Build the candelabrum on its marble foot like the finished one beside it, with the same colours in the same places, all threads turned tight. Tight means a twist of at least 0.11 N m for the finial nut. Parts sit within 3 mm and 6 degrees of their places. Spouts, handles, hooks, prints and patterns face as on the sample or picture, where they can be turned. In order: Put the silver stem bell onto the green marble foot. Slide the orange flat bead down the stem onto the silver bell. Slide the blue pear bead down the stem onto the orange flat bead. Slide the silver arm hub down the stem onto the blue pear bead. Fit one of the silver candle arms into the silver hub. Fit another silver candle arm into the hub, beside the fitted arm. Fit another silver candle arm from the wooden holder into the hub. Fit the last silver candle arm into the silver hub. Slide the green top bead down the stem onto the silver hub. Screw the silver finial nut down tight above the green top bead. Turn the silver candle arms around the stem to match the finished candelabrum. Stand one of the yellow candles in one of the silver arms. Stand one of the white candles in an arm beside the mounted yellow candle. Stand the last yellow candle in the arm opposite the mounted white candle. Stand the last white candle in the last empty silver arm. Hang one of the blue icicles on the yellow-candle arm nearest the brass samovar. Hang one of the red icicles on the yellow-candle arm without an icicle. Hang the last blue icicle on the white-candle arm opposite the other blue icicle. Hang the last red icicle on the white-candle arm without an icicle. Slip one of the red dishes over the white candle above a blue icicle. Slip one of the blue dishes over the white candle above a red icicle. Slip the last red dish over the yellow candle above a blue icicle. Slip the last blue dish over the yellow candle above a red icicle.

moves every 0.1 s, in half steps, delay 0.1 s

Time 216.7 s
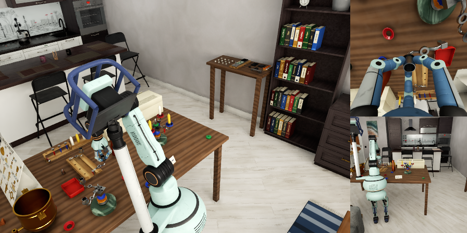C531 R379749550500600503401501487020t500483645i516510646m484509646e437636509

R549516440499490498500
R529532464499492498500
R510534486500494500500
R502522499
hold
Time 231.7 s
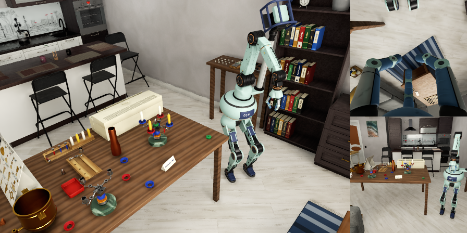C531 R674744672500600500593500464035t500475647i522513647m478513646e647630735

B490499508
B495500504
hold
hold
hold
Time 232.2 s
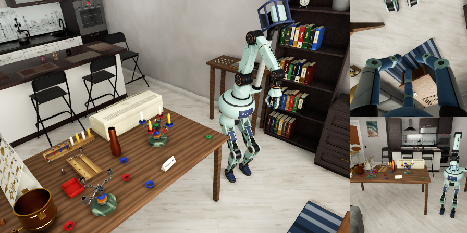C531 R674744676500600500594500466035t500475647i522513647m478513646e645630740

hold
hold
B498500501
B495500503
B490501506
B486501509
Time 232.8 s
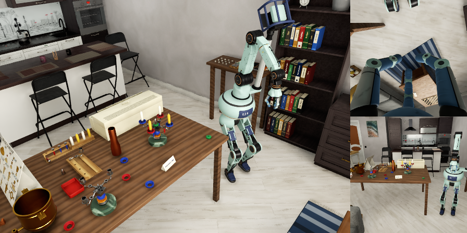C531 R674744677500600500594500466035t500475647i522513647m478513646e645630740

B482501511
B478501513
B474501516
B471501519
B467502521
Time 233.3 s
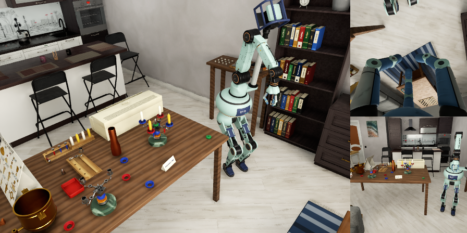C531 R674744690500600500596500471035t500475647i522513647m478513646e642630751

B464502523
B460502525
B457502527
B453502529
B450502531
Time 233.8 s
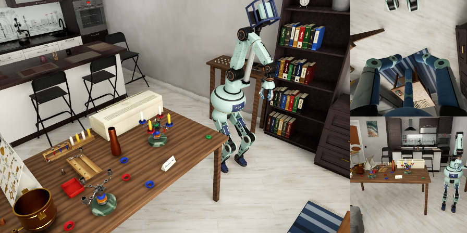C531 R672744716500600500598500481035t500475647i522513647m478513646e633630775

B447502532
B444502535
B442501536
B439501538
B437502539
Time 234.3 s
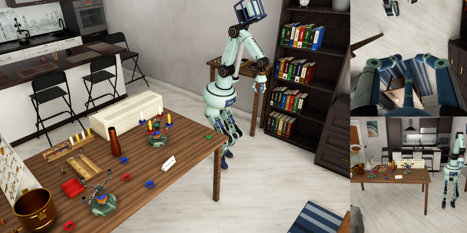C531 R666744746500600500600500493035t500475647i522513647m478513646e622630796

B435502541
B432502543
B431502543
B429502544
B428502545
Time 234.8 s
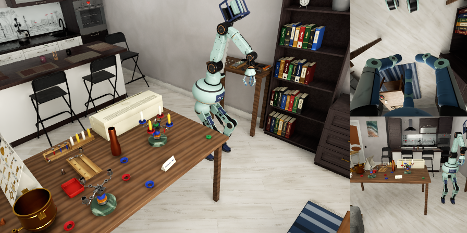C531 R653744784500600500600500509035t500475647i522513647m478513646e602630826

B426502546
B426501546
B424501547
B424502548
B425502547
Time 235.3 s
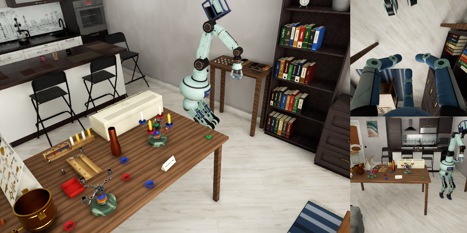C531 R631744823500600500596500526035t500475647i522513647m478513646e574630855

B424502547
B424501547
B424501548
B424502547
B425502547
